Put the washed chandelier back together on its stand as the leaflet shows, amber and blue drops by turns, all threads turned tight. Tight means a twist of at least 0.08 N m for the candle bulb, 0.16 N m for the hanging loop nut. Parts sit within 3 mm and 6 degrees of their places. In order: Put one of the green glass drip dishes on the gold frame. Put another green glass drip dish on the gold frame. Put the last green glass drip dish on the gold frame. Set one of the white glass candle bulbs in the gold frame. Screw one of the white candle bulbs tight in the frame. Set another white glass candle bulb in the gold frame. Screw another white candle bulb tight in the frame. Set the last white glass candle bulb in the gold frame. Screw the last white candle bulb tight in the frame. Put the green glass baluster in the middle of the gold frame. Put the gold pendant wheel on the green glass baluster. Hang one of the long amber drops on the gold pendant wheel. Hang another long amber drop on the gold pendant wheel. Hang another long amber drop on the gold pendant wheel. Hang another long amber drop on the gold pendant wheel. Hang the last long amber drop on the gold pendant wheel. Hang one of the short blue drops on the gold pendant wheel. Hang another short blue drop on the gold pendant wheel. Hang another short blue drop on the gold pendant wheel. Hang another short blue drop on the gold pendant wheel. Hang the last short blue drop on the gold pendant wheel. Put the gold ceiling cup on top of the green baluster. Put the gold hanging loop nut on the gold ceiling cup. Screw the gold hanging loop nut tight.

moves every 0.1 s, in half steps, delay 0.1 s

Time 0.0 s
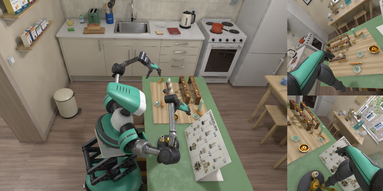C542 R572741473500600500591500541096t515488623i521606624m504606625r487607622l472604602e549739391 L530733569500600499408500460096t515512623i521394624m504394625r487393622l472396602e453739596

hold
R498494500 L498494500
R496484498e506496504 L496484498e510496503
R494470498500500498500e508488507 L494470498500500498500e514488503
R494460498e506474506 L494458498e512474501
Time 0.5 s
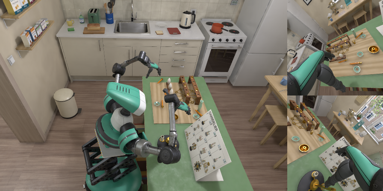C542 R572738473500600500591500541096t515488623i521606624m504606625r487607622l472604602e550738392 L530730569501600499408500460096t515512623i521394624m504394625r487393622l472396602e455738596

R494452498e500464506 L494452498e508464499
R496444498e497456508 L496444498e510458495
R500446500500500500500e496458506 L498448500502500500500e508458495
R502452500e494458504 L500454500e504460494
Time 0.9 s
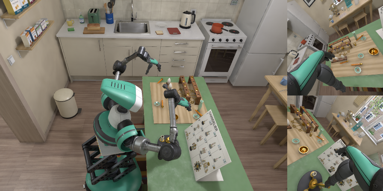C542 R571727473501600500591499541096t515488623i521606624m504606625r487607622l472604602e549730394 L528719568501600500408501460096t515512623i521394624m504394625r487393622l472396602e456730595

R500458500e494460500 L500456500e500460494
R500458500e492458500 L500456500e498460494
R500458500e490458499 L500458500e496460494
R500464500e492464498 L500464500e496466496
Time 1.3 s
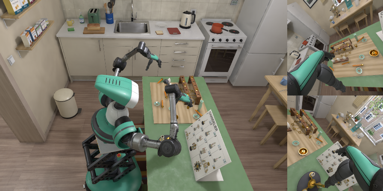C542 R571718473501600500591499541096t515488623i521606624m504606625r487607622l472604602e548721394 L529710568501600500408501460096t515512623i521394624m504394625r487393622l472396602e456721594

R500462500e492464500 L502462500e498464496
R500460500e492460500 L502460500e498462494
R500460500e492462500 L500462500e498464496
R500456500e492458502 L500456500e500462494
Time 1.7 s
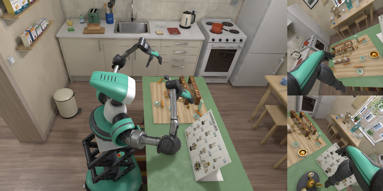C542 R571710473501600500591499541096t515488623i521606624m504606625r487607622l472604602e546713394 L529702568501600500408501460096t515512623i521394624m504394625r487393622l472396602e456714593

R500458500e492458500 L500456500e500462494
R502458500e492458500 L500456500e500460494
R502456500e492456502 L502456500e500460494
R502454502e492454504 L502454500e502458492
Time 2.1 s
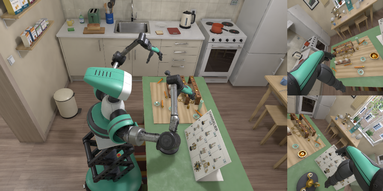C542 R571701473501600500591499541096t515488623i521606624m504606625r487607622l472604602e544704394 L529693568501600500408501460096t515512623i521394624m504394625r487393622l472396602e456706592

R500458502e494458502 L502458502e504464492
R502458500e494460504 L502458502e506464492
R502462500e496464504 L504464500e508468492
R502470500e496468502 L502470500498500502500e506474494
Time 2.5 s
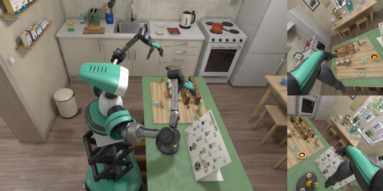C542 R572693473501600500591500541096t515488623i521606624m504606625r487607622l472604602e543696395 L529685569501600500408501460096t515512623i521394624m504394625r487393622l472396602e458698590

R502478500e496474500 L502478502e506480498
R502490500500500502500 L502490502e508496498
Le508502498
hold
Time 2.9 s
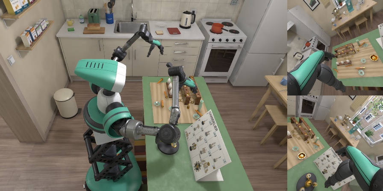C542 R572690473500600500591500541096t515488623i521606624m504606625r487607622l472604602e543693395 L530682569500600499408500460096t515512623i521394624m504394625r487393622l472396602e459697590

hold
hold
R498496500
E502504
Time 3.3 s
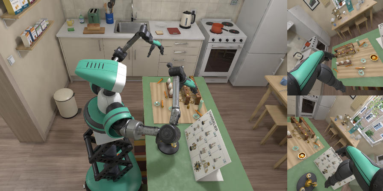C542 R572690473500600500591500541096t515488623i521606624m504606625r487607622l472604602e543693395 L530682569500600499408500460096t515512623i521394624m504394625r487393622l472396602e459697590

E512524
E527552
E540576
E543580
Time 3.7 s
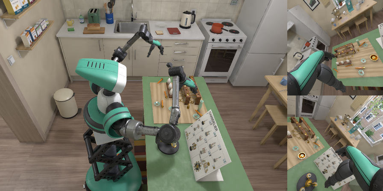C542 R572690473500600500591500541096t515488623i521606624m504606625r487607622l472604602e543693395 L530682569500600499408500460096t515512623i521394624m504394625r487393622l472396602e459697590

E532561
hold
hold
hold
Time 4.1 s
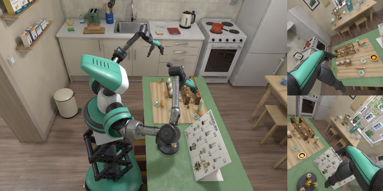C542 R572690473500600500591500541096t515488623i521606624m504606625r487607622l472604602e543693395 L530682569500600499408500460096t515512623i521394624m504394625r487393622l472396602e459697590

hold
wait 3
Li499500500m500504500
Li498500500m500524497r500516501l500505502
Li496500500m501551480r500543492l502529507
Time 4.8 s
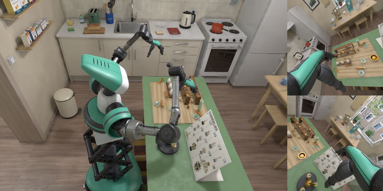C542 R572690473500600500591500541096t515488623i521606624m504606625r487607622l472604602e543693395 L530682569500600499408500460096t515512623i520394624m504401625r488396622l472397603e459697590

Li495500500m502555456r502562465l506558491
Lm502535456r503549448l507559463
Lm501513473l505534455
Lr501504480l501508466
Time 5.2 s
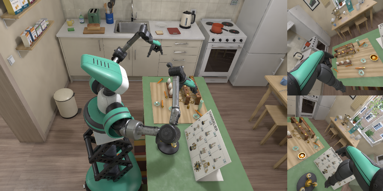C542 R572690473500600500591500541096t515488623i521606624m504606625r487607622l472604602e543693395 L530682569500600499408500460072t515512623i515396624m506455579r490461575l479462574e459697590

Lm500501495r500500495l500500489
Lr500499495l501500495
Ri499500500m500496500 Ll500499498
Ri497500500m500476497r500484501l500495502 Ll500500499
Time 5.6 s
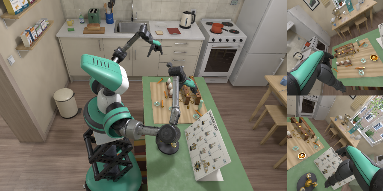C542 R572690473500600500591500541096t515488623i521606624m504606625r487607622l472604602e543693395 L530682569500600499408500460071t515512623i515396624m506456575r490460568l479462561e459697590

Ri496500500m501449480r500456492l502471507 Ll500499499
Ri495500500m502445456r502438465l506442491
Rm502465456r503452448l507441463
Rm501487473r503478457l505466455
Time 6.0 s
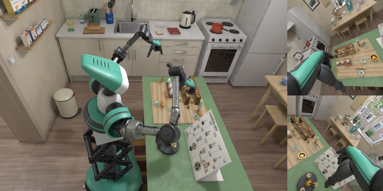C542 R572690473500600500591500541073t515488623i516605624m506546586r489543590l478546594e543693395 L530682569500600499408500460071t515512623i515396624m506456574r490460566l479461559e459697590

Rl501493468
Rm500499495r500500495l500501489
Rr500500496l501500495
Rl500500497
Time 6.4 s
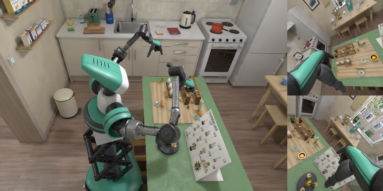C542 R572690473500600500591500541072t515488623i515605624m506544575r490540569l479539562e543693395 L530682569500600499408500460071t515512623i515396624m506456574r490460566l479461559e459697590

Rr500500498l500500498
Rr500500499l500500499
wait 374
R500500500
R500502502502498500500
R496504507505496503500
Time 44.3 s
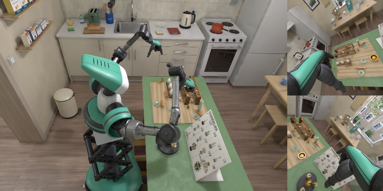C542 R572690474500600500591500542072t515488623i515605624m506544574r490540566l479539560e543693395 L530682569500600499408500460071t515512623i515396624m506456574r490460566l479461559e459697590

R491508510509494506500
R488510516512492509500
R485512519516488510500
R480514522519486513500
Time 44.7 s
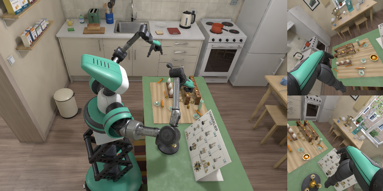C542 R570692477494599508588502547072t515488623i515605624m506544574r490540566l479539560e543696394 L530682569500600499408500460071t515512623i515396624m506456574r490460566l479461559e459697590

R478514523523484516500e504532491
R473512526526484521500e505540489
R467510527531482524500
R463506526535482525500
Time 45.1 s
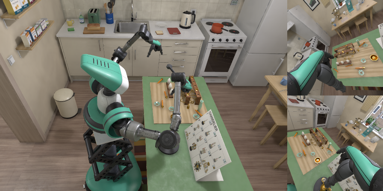C542 R564695483479595524582504557072t515488623i515605624m506544574r490540566l479539560e544703391 L530682569500600499408500460071t515512623i515396624m506456574r490460566l479461559e459697590

R459496525538484528500
R455490522542484531500
R453482517545484534500e490546475
R452472511546486538500e488550474
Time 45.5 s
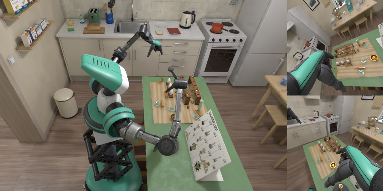C542 R554692488457578545574502567072t515488623i515605624m506544574r490540566l479539560e542711386 L530682569500600499408500460071t515512623i515396624m506456574r490460566l479461559e459697590

R456462504550488541500e484548473
R460452496551490543500
R464444489553494546500
R470436480552496548500
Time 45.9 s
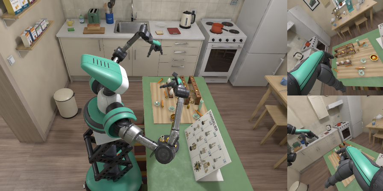C542 R546684489437548561569499572072t515488623i515605624m506544574r490540566l479539560e540718382 L530682569500600499408500460071t515512623i515396624m506456574r490460566l479461559e459697590

R480430472551498552500
R490428465551500554500
R499428461550504558500
R511430457549506559500
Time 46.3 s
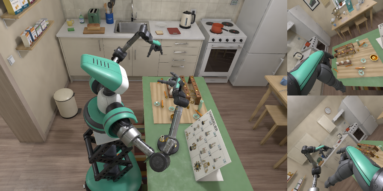C542 R542666482429494570570499571072t515488623i515605624m506544574r490540566l479539560e531725372 L530682569500600499408500460071t515512623i515396624m506456574r490460566l479461559e459697590

R523436456546508563500e458510463
R535444457542510564500e458500463
R545452460539512567500e461494466
R556456456539512576500e464488471 L500500500
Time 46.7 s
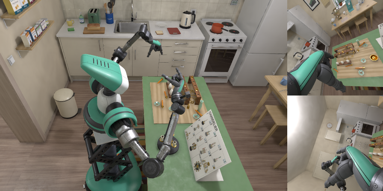C542 R549652473448445565573510567072t515488623i515605624m506544574r490540566l479539560e522725364 L530682569500600499408500460071t515512623i515396624m506456574r490460566l479461559e459697590

R568458449542512589500
R581462440547508600500
R589480433553506610500
R590506434556504617500
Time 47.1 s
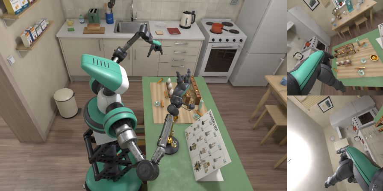C542 R568644460503410543561535571072t515488623i515605624m506544574r490540566l479539560e516721359 L530682569500600499408500460071t515512623i515396624m506456574r490460566l479461559e459697590

R583534438559500622500
R571550437566492623500e487492493
R557556434579486622500e487500493
R543558434590482619500e491512496
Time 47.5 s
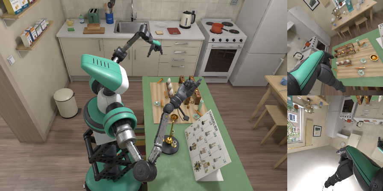C542 R585654446574434507523535591072t515488623i515605624m506544574r490540566l479539560e513719357 L530682569500600499408500460071t515512623i515396624m506456574r490460566l479461559e459697590

R525556440598480613500e492524498
R510560451595484606500e490524498
R497566460587490600500e486520497
R490574467577498595500e486518497
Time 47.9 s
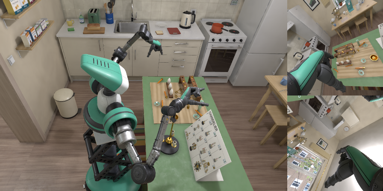C542 R589669435600504497504479598072t515488623i515605624m506544574r490540566l479539560e511724357 L530682569500600499408500460071t515512623i515396624m506456574r490460566l479461559e459697590

R487580470569508589500e483516494
R485584469558516582500e481514493
R480584470551524578500e483510494
R477582470546528573500e483506496
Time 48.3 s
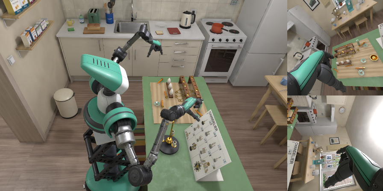C542 R585689429581559503534450579072t515488623i515605624m506544574r490540566l479539560e507728356 L530682569500600499408500460071t515512623i515396624m506456574r490460566l479461559e459697590

R475574469541532568500e481506493
R473568469536536562500e483504494
R471562468533538558500e481500493
R470556470530538553500e483502494
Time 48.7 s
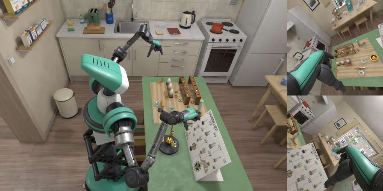C542 R579704423549587508572455553072t515488623i515605624m506544574r490540566l479539560e503730355 L530682569500600499408500460071t515512623i515396624m506456574r490460566l479461559e459697590

R470550472527538548500e483502494
R471542474524538543500e485500494
R471538474521536538500e484498496
R473532475519534533500e484496496
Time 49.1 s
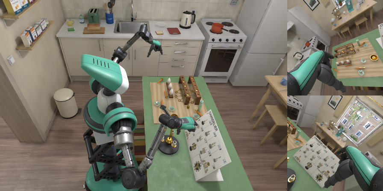C542 R572714418523596516593473525072t515488623i515605624m506544574r490540566l479539560e499730354 L530682569500600499408500460071t515512623i515396624m506456574r490460566l479461559e459697590

R475528477515532531500
R478524480512530526500
R482520483509528523500
R485516486508524518500e493494496
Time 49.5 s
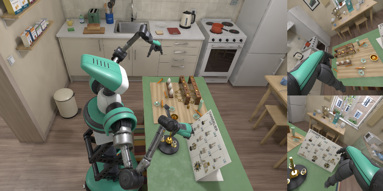C542 R566719414509597523600491502072t515488623i515605624m506544574r490540566l479539560e497731353 L530682569500600499408500460071t515512623i515396624m506456574r490460566l479461559e459697590

R486512488507518514500e492492498
R488510489503514511500e494494499
R492504492502510507500e496496499
R495504497501506504500
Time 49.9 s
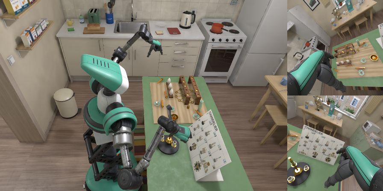C542 R564721412503597525600499491072t515488623i515605624m506544574r490540566l479539560e495730352 L530682569500600499408500460071t515512623i515396624m506456574r490460566l479461559e459697590

hold
R500500500
hold
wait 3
R499494498t500503501i500492502 L491508504
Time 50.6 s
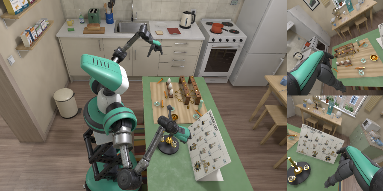C542 R564722412503597526599500490072t515488623i515605624m506544574r490540566l479539560e495730352 L530682569500600499408500460071t515512623i515396624m506456574r490460566l479461559e459697590

R499488494t500508502i500486502 L479518509e464504514
R498484493t500511501i500484501 L465532518500498500500e433508523
R498484493t500511501i500494500 L453544525498496500500e407508525
Rt500510500i500497500 L439558532495488497500e393522523
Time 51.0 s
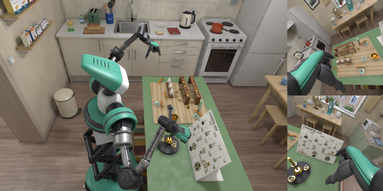C542 R564719410503597526599500490053t515499625i515589625m506544574r490540566l479539560e496729352 L524688572500600499409500459071t515512623i515396624m506456574r490460566l479461559e447698593

Rt500505500i500493500m500500499r500501499l500500499 L431566539491478496500e388536518
Rt500499500i500498500m501500500r500501500 L424572541487470495500e378544509
Rt500500499m501500500 L421572544487468493500
Rt500502500m500500501 L419568546486466490500
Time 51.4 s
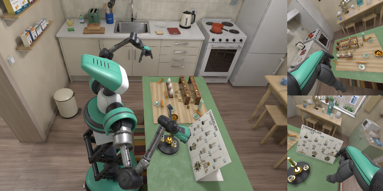C542 R564719410503597526599500490048t515502625i515587626m507544574r490541566l479539559e496729352 L509702580506600492418500443071t515512623i515396624m506456574r490460566l479461559e423706595

Rm499500500l500500501 L417566545486466490500
L417562545486468490500
L419558546490470491500
L428548540492474492500
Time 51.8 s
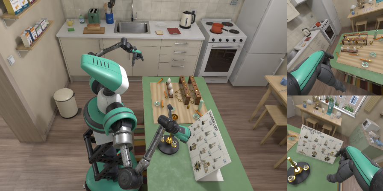C542 R563719410503597526599500490046t515505625i515588626m506544574r490541566l479539560e496729352 L493715589516598486433500426071t515512623i515396624m506456574r490460566l479461559e395712586

L440538533494480492500
L457526524495488495500
L469516515497492497500
L484508506
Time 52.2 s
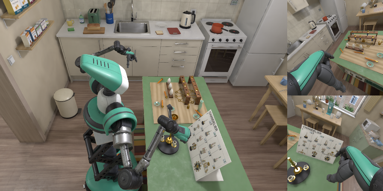C542 R563719410503597526599500490046t515505625i515588626m506544574r490541566l479539560e496729352 L483721594522596484441500419071t515512623i515396624m506456574r490460566l479461559e383715576

L493502502
hold
hold
hold
B501502500
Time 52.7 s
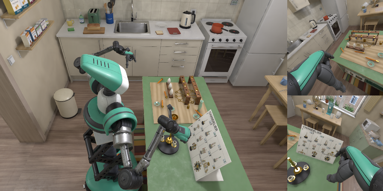C542 R563719410503597526599500490046t515505625i515588626m506544574r490541566l479539560e496729352 L483721595522596484442500419071t515512623i515396624m506456574r490460566l479461559e382715575

B503509498
B505519496
B508530494
B512539492
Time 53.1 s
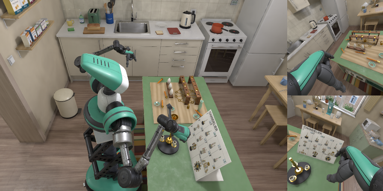C542 R562719415503596526599500489046t515505625i515588626m506544574r490541566l479539560e494729359 L483721600521596484441500419071t515512623i515396624m506456574r490460566l479461559e382715583

B515548490
B517555489
B518561488
B520566486
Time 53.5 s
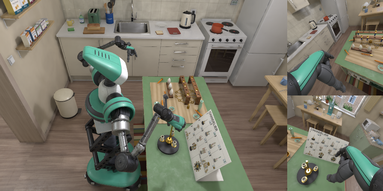C542 R558719435504597526599500486046t515505625i515588626m506544574r490541566l479539560e488729380 L484721622521596483439500421071t515512623i515396624m506456574r490460566l479461559e383715607

B521569486
B522570486
B521569486
B520567486
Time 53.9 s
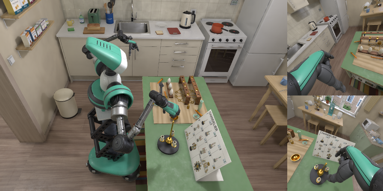C542 R553719460505597525598500482046t515505625i515588626m506544574r490541566l479539560e481729408 L487722650520596482435499424071t515512623i515396624m506456574r490460566l479461559e385715639

B519562487
B517556489
B515550490
B512542492
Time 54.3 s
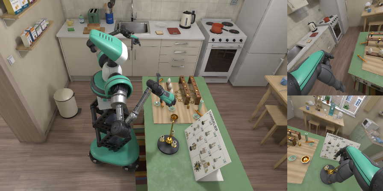C542 R550719481506597525598500479046t515505625i515588626m506544574r490541566l479539560e476729431 L490722674520596481433499426071t515512623i515396624m506456574r490460566l479461559e388715665

B510532493
B507522495
B503512497
hold
